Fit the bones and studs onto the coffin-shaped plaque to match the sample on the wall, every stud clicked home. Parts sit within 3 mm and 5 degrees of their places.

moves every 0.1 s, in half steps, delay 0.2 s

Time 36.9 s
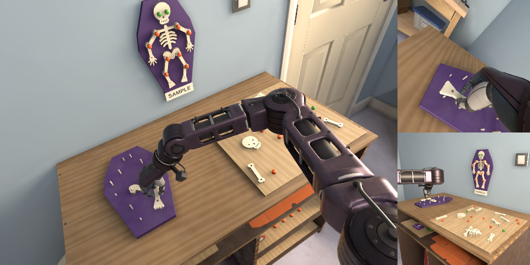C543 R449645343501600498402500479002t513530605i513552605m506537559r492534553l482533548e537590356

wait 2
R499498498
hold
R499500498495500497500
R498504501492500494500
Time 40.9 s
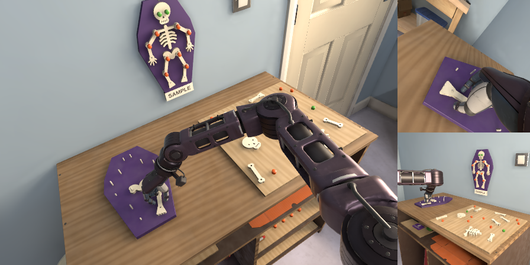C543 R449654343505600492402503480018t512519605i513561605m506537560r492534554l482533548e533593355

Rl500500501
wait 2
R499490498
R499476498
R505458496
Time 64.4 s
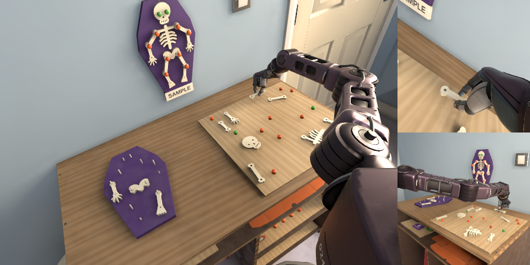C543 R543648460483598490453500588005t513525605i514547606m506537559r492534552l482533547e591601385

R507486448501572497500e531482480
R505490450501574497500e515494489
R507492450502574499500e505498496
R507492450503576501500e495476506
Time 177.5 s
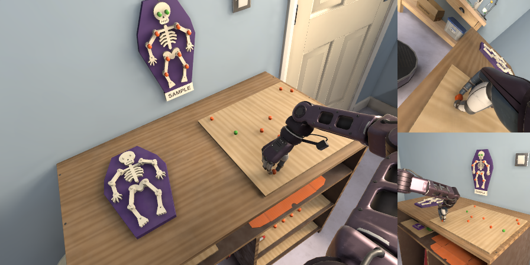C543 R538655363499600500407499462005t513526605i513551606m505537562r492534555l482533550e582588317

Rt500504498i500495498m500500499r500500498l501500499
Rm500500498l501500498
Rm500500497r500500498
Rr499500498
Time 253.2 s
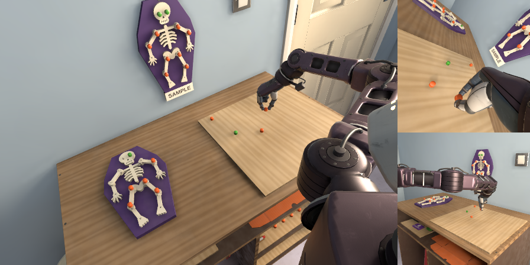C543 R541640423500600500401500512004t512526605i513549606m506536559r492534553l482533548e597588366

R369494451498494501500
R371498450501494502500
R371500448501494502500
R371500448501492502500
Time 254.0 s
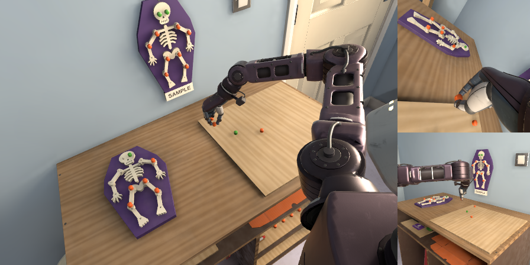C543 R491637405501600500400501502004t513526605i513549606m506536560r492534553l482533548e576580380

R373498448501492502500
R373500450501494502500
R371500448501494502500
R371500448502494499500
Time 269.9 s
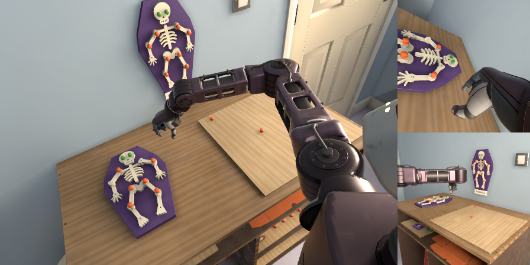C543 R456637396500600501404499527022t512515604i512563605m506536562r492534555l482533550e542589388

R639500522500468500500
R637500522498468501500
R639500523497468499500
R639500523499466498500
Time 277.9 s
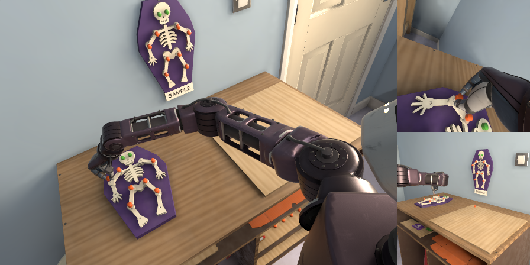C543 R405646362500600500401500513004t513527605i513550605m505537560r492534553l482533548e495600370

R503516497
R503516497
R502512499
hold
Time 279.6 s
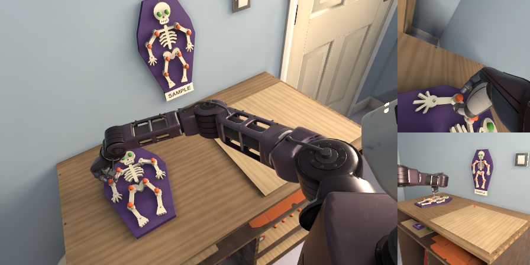C543 R405649362500600500401500513017t512518604i513560605m505537561r492534554l482533548e495602370

hold
R502488499
R502472499
R516454512
R544442532
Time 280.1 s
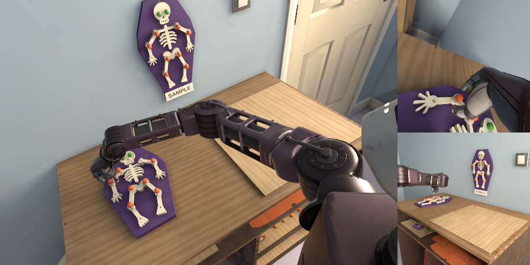C543 R405649362500600500401500513023t512515605i513563606m505537562r492533556l483533550e495602370

R575446558
R598464578
R610484589500500500500
R615494592
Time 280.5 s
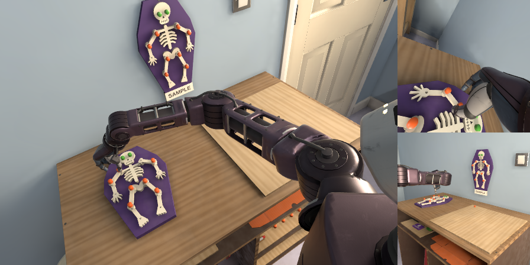C543 R412639368500600500401500513023t512515605i513563606m505537562r492533556l483533550e502598376

R615498594
R615498594
R615498592
R615498592
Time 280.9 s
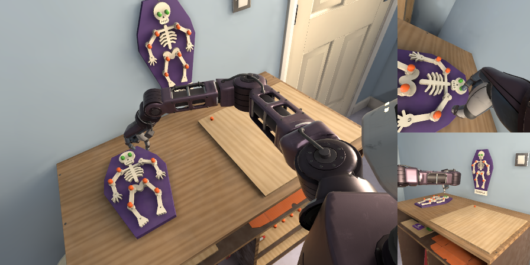C543 R437637389499600500401499513023t512515605i513563606m505537562r492533556l483533550e530593387

R615500592
R613500594
R613500593
R611498593e559482494
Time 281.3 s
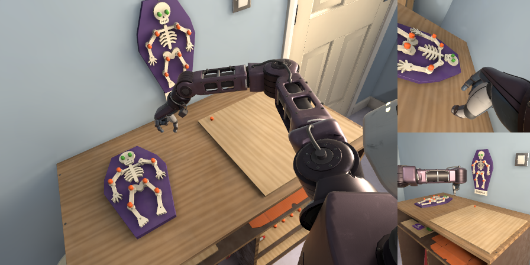C543 R456637405499600500401499513023t512515605i513563606m505537562r492533556l483533550e544588388

R610504591e546494494
R607516588
R593532576
R565546555
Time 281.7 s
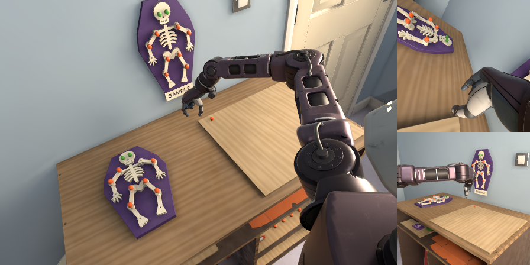C543 R478638423499600500401499513023t512515605i513563606m505537562r492533556l483533550e557584387

R536544529
R514528510
R502510499
hold
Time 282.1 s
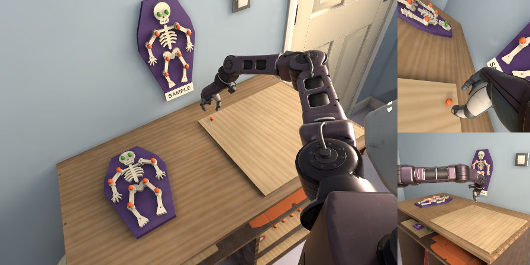C543 R493645435499600500401499513023t512515605i513563606m505537562r492533556l483533550e559585386

hold
hold
hold
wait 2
R497500497
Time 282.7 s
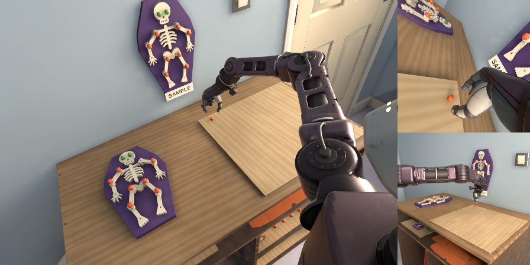C543 R493647435500600500401500513023t512515605i513563606m505537562r492533556l483533550e559585386

hold
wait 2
R496510495t500506500i500494500
R493524492
R493538492i500494500
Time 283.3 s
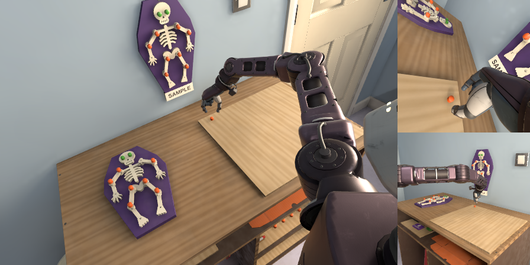C543 R493647435500600500401500513022t512515605i513563606m505537562r492533556l483533550e558585386

R496542495t500505500i500494500
R499530498t500504500i500494500
Rt500505500i500494500
R499502496t500504500i500494500
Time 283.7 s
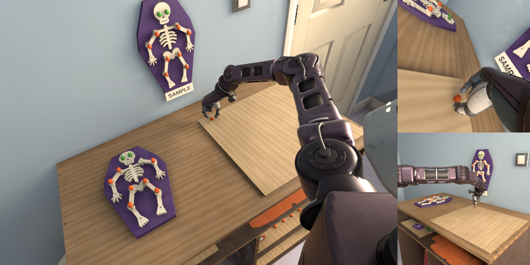C543 R492654435500600500401500513012t513522605i513556606m505537562r492533556l483533550e556587387

R499498496t500505500i501494500
Rt500505500i501493500
Rt500503499i501496499
Rt501504498i501495497m500500498r500501498l500500498
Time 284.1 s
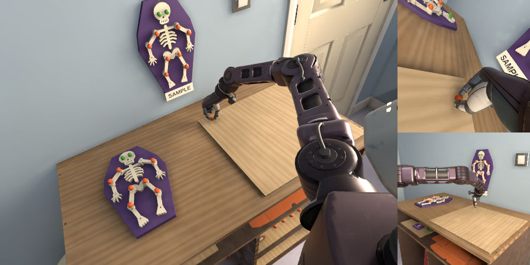C543 R492655434500600500401500513005t513526605i513550606m505537562r492533556l483533550e556587387

Rr500500498
Ri500496499m500500497r500500498l500500498
Ri500497499r499500498l500500498
hold
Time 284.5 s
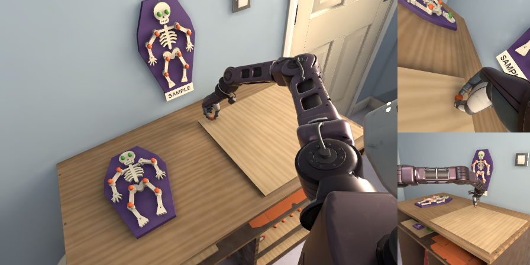C543 R492655435500600500401500513004t513526604i514549605m505537561r492534554l482533549e556587387

hold
R499486498m500500499l500501500
R499470496t500503500
R494450494
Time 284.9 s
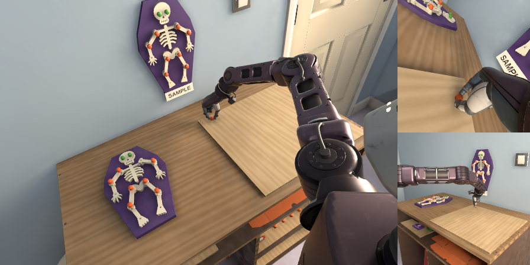C543 R492655435500600500401500513004t513526604i513549605m506537559r491534552l482533547e556587387

R485438486i500497500
R458432465499504498500i500498500m500500501
R429438440499508498500
R405456423500512500500t501503499
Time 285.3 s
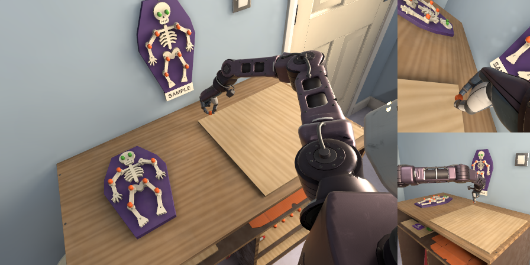C543 R490645433500600500401500513005t513526605i513549606m506537558r491534552l482534547e558585386

R397478417501512502500l500499501
R393492414499512503500r500500501
R393498414498512501500
R393498414500514500500
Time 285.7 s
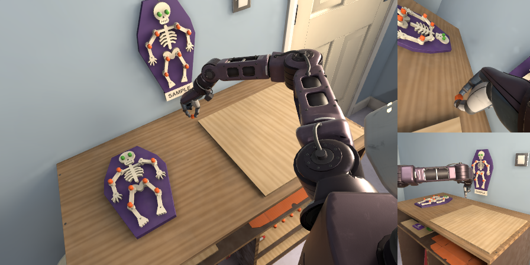C543 R469638417500600500402500521005t513526604i513550606m506537559r491534552l482533548e553585387

R393498412500514500500
R393500412501512502500
R393502412501512502500e403530491
R396508415501512502500
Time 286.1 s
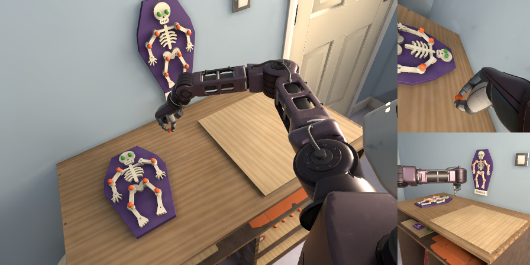C543 R451638402500600500404500529005t513526604i513550606m506537559r491534553l482533548e542589388

R404516421500512500500
R426532439500508500500
R452538461500506500500
R479528481
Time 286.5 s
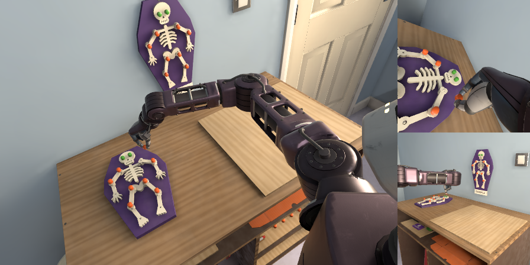C543 R431640387500600499407500536005t513526604i513550606m506537559r491534553l482533548e523595385

R495514491
hold
hold
hold
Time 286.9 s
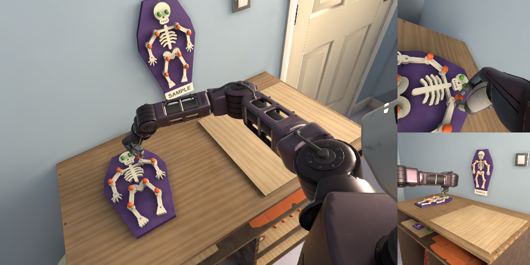C543 R427645383500600500407500538005t513526604i513550606m506537559r491534553l482533548e516598382

hold
Rt500502500
R502498499
R504498499
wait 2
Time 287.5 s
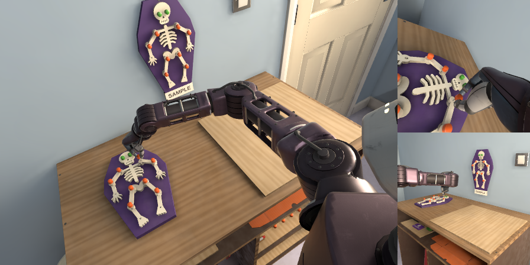C543 R427645383500600500407500538005t513526605i513549606m506537559r491534553l482533548e516598383

hold
R500508500502500499500
R500516500
R500518500
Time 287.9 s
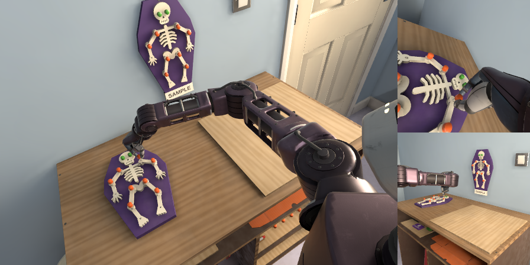C543 R427645383500600500407500538005t513526605i513549606m506537559r491534553l482533548e516598383

R499514498
R501510497501502502500
R501506497
hold
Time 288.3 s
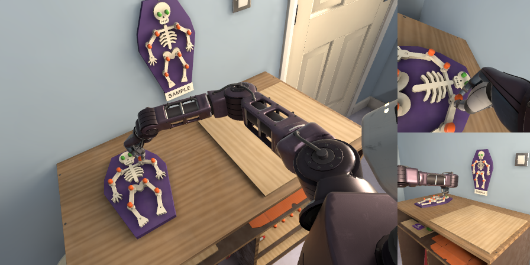C543 R427649384500600500407500538005t513526605i513549606m506537559r491534553l482533548e516599382

hold
hold
Rt499501500i500499500
Rt501500500i500500501
Rt500498500i500502500
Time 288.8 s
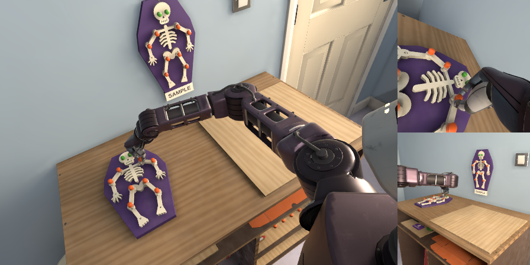C543 R427649384500600500408499539005t513526605i513549606m506537559r491534553l482533548e516600382

Rt500496500i499504499
Rt500492500i500509499m500500501r500500501
Rt500495499m500500502l500500501
Rt500498500i500505500r500500502
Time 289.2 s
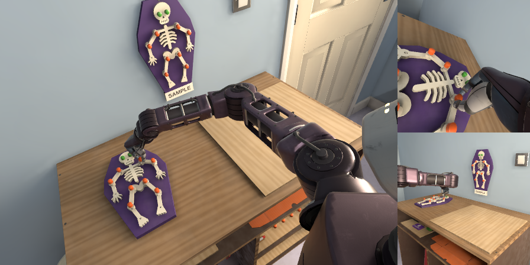C543 R427649384500600500408499539007t513524605i513551606m506537559r491534553l482533548e516600382

Rt500501500l501500501
Rm500500501l501500501
hold
R501492497
R501480497
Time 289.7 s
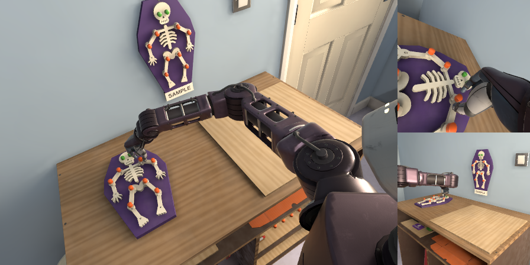C543 R427649384500600500408499539015t513520605i513558606m506537562r491534555l482533550e516600382

R501468497
R501460497
R501464497
R500478500
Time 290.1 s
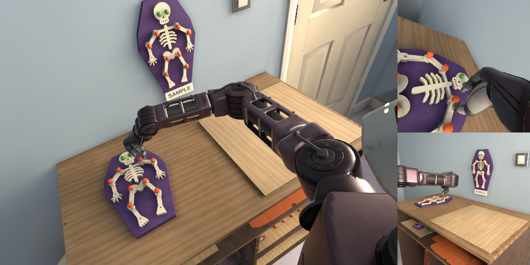C543 R427646384499600500408499539015t513520605i513558606m506537562r491534555l482533550e516599383

hold
hold
hold
hold
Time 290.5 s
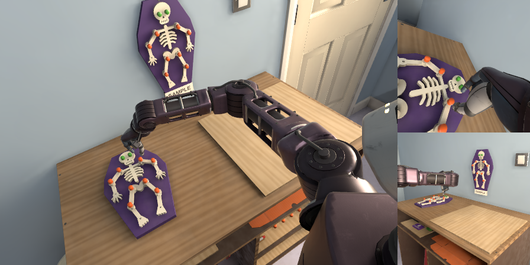C543 R427642384499600500408499539015t513520605i513558606m506537562r491534555l482533550e516598383

Rt512506500i500506500m499499504r500500501
Rt533521493i500531497m498507525r500500514l500498504
Rt542537480i503548487m497542543r497522541l497506524
R501498497t531549467i507548480m496581527r494566539l490535537
Rt503550462i507531482m500580502r494583514l483562523
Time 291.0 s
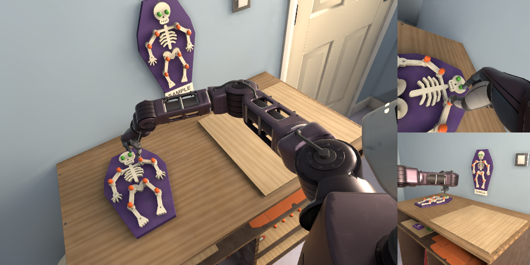C543 R427642384500600500408499539014t535531603i512576606m505538577r492533564l482532552e516598383

Rt491533474i507514490r497564490l485564498
Rt492514488i504506494l494533491
Rt497501501i499493506m501501499r500508493l499510493
Rt498488508i493469519m499469514r500486508l501495503
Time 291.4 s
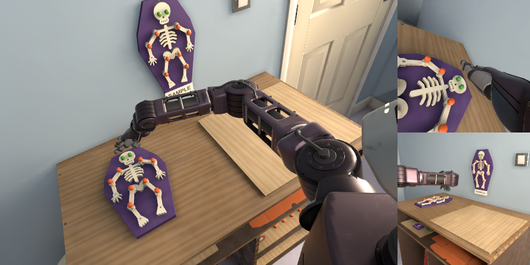C543 R427642384500600500408499539023t551584564i521617586m503622592r485614589l466594580e516598383

Rt490477511i492441522m500428503r503442511l506468510
Rt480467506i496433511m501422474r506420484l513441493
Rt473464497i499453502m502447458r506436462l513445473
Ri501479497r504472460l516471464
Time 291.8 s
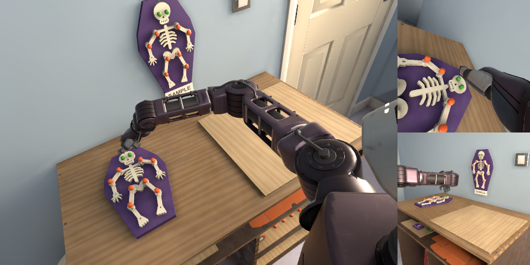C543 R427642384500600500408499539000t543570574i514577607m503571603r487580600l468577586e516598383

Rt488486496i500495499l507494479
Rt496495498i500498500r500500493l501500492
R501500497t497497498i500498500r500500497l500500497
R505502496502504508500i500499500m500500499
